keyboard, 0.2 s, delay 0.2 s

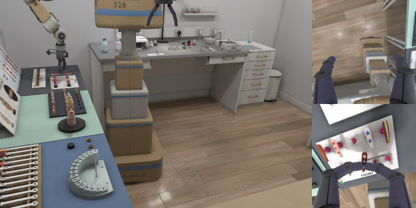R -556 583 1614, -3 100 0, -1 0 100, 2, tips 0 -9 130, 0 9 130. L 45 225 1448, 1 100 0, -98 1 -18, 126, tips 0 75 146, 0 -74 147. Base. Camera 1412, 2 43 90, 100 -5 0

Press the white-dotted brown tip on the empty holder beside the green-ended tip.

R> d10 f5 s6 q5 x1
